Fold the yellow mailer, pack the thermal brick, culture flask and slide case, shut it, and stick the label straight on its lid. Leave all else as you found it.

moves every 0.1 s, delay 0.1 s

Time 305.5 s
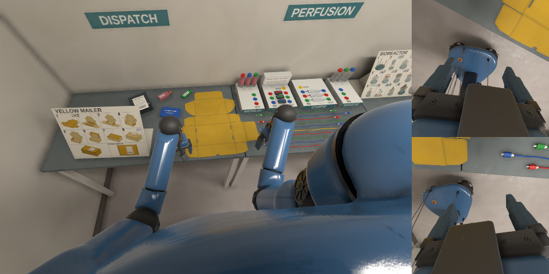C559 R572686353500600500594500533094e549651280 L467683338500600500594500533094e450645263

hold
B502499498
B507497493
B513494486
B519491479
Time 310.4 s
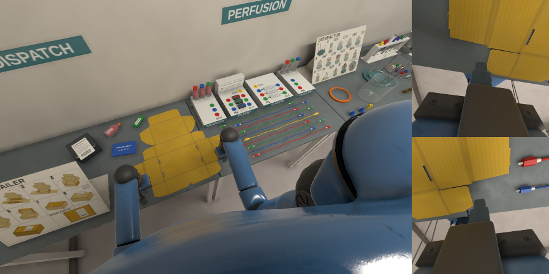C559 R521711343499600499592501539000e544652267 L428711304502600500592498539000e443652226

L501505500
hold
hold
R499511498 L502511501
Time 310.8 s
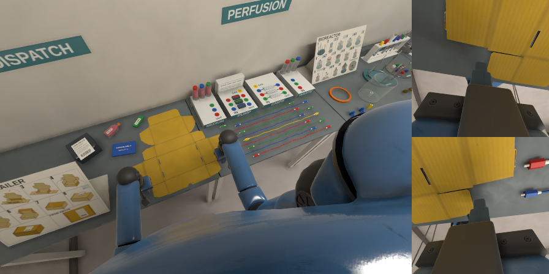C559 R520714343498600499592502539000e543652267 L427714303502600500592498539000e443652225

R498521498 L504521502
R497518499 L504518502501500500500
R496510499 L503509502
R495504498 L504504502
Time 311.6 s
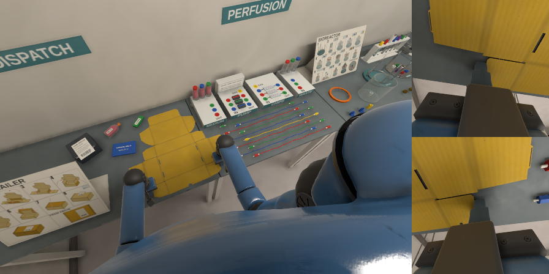C559 R518721342499600500592501539000e543652267 L430721305501600501592499539000e443652226

R493496495 L499496502500501499500
R490495491499502502500 L495495502500502499500
R488495489499503502500 L492494502501503498500
R487494488499503502500 L491494502501504498500
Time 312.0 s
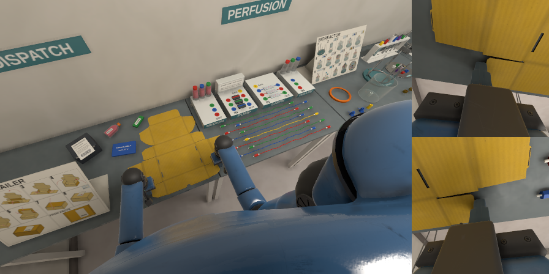C559 R516720340500600500593501537000e544652266 L427720304500600500593500538000e443652226

R487494489499503501500 L492494502501504498500
R489495491499502501500 L495494502
R491494493499502502500 L498494502500501499500
R491490495 L503491502500501499500
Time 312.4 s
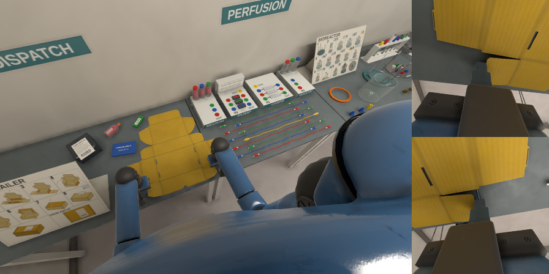C559 R512717337500600500594500534000e544652264 L423717305501600501594499534000e443652227

R490487496 L507487503
R488485495 L511484504
R489486496499499503500 L511486504501500497500
R501497500497499508500 L498497499503500492500
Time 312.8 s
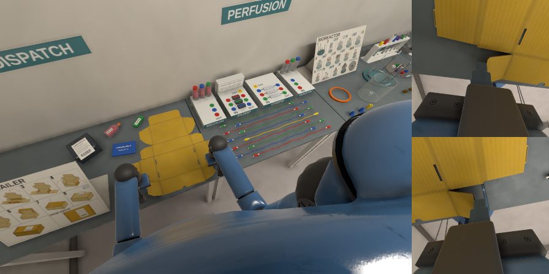C559 R509711335499600500595501533000e544652264 L425711306501600501594499533000e442652228

R514509505495500513500 L484509494504500487500
R514521506495500515500 L485521495505500485500
R506527503496500515500 L494527499506500486500
R499519499497500509500 L502519500504500491500
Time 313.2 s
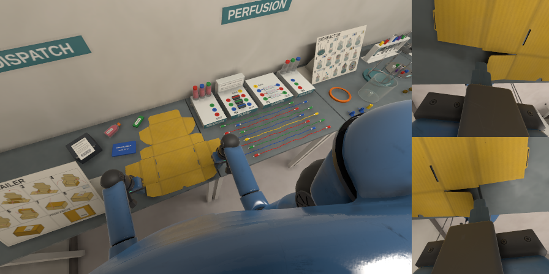C559 R513717337481598493592521533000e545652263 L421717305519598507592479533000e443652228

R494505497 L507505502
R491493497 L508493503
R491485497 L509486503
R487480495 L514480504
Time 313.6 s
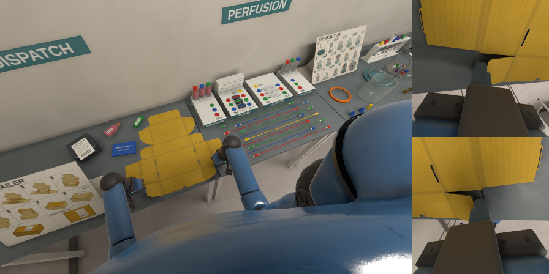C559 R511718336476597491591526532000e544652264 L424718306524597509591474532000e443652228

R481478492 L520477506
R474480490 L527480509
R470483490499500501500 L530484511500500499500
R468490489499500503500 L532490511501500497500
